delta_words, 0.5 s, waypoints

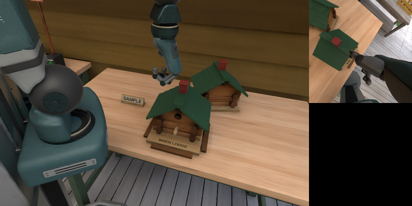R 1 260 493, -55 79 26, 71 61 -36, 0, tips 84 70 83, 22 50 73, 6 34 82. Base. Camera 1375, 1 57 82, 100 -2 0

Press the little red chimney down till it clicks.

done
